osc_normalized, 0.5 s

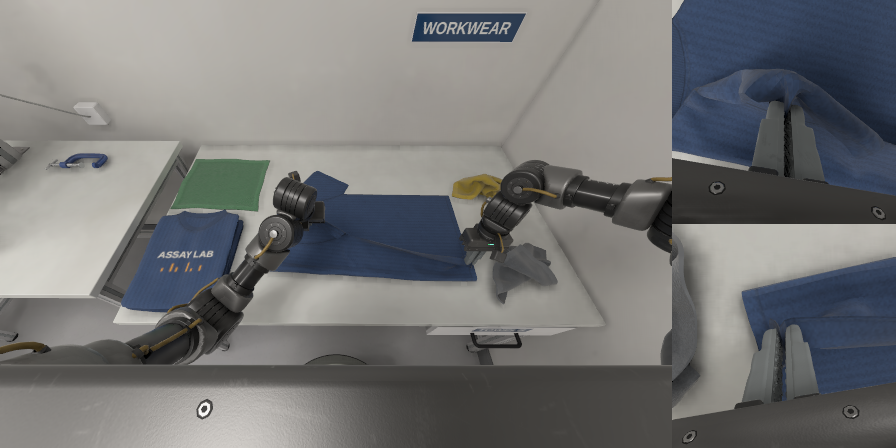R 453 -401 836, -13 0 -99, 0 100 0, 5. L 540 84 910, 38 -1 -93, 0 -100 0, 3. Base. Head 0 55. Camera 122 0 1496, 57 0 -82, 0 -100 0

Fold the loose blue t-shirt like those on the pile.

[-0.228, -0.005, 0.002, 0.000, 0.000, 0.000, 0.87, -0.227, -0.005, -0.004, 0.000, 0.000, 0.000, 0.99, 0.225, 0.000, -0.001, 0.000, 0.000]
